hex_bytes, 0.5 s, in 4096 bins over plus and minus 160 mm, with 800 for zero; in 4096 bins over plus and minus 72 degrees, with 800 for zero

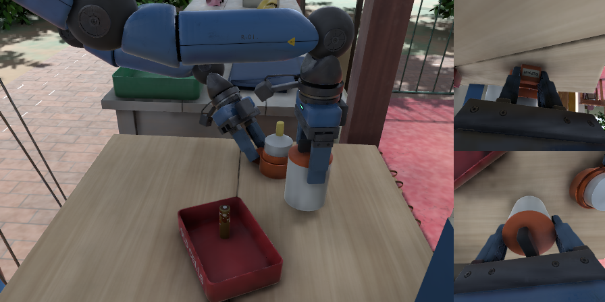R 148 355 564, 0 100 0, -7 0 100, 75. L 75 435 737, 52 71 -48, 69 0 73, 32. Base. Camera 457, 0 51 86, 100 -1 0

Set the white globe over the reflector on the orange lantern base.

8449854FC8057ED24C4C2800800800800800800FFF800800800
